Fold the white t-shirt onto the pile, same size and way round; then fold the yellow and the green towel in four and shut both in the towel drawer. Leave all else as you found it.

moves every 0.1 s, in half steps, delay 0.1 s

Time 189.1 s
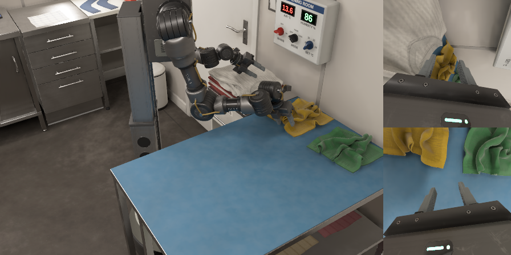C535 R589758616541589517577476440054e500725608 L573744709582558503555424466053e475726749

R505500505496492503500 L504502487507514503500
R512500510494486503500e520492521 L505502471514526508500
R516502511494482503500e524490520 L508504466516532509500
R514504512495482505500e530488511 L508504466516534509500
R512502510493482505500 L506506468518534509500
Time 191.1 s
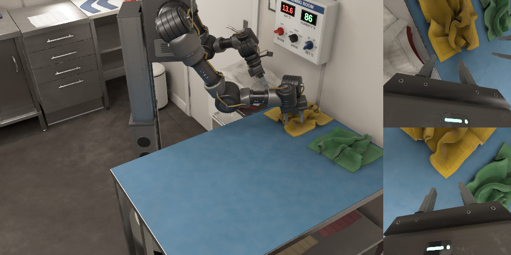C535 R600763627516598514599483501054e525714606 L579753683540587472488475404053e513719745

R512510510495482505500 L504516487516534511500e595442531
R510510510494482503497 L502518489516534511500e586442523
R510510508493482503500 L502516491516534511500e577444510
R510508510493482505497 L500516492516534509500e567450498
R510510512495482505500 L502518491516532509500e559454489
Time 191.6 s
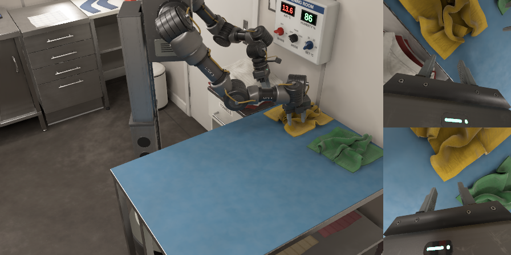C535 R603766629511599510598488517051e531710603 L579757681526594476464486408053e531708749

R510512512494482503500 L505520493516532509500e552458482
R510514512494482503500 L507524495516530509500e547460479
R513516514495484505500 L509530496516530509500e542462476
R513518516495484505500 L512534498516532507500e540464472
R511520514494484503500 L512536500516532507500e536466467
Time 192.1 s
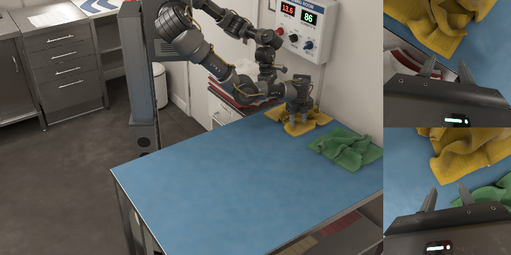C535 R606770633504600506594494534051e540702602 L582765679511598486437496422053e547695743

R508520513494482503500 L510538500516530509500e535466461
R508522511494482503500 L511538502516530509500e532468453
R507522507494484503500 L509536502516530507500e523476449
R505522503494484503500 L505534503514530508500
R502520502496488503500 L500530502509520506500
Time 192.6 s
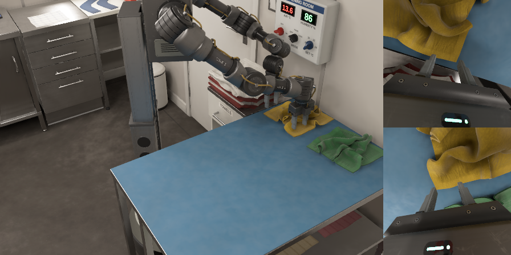C535 R608776635501600501587499549051e547695605 L584775680501600498418500442053e554688731

R500520500 L498530502
R498522500 L500528500
R500522502 L498528500
R500516502 L500518500
hold
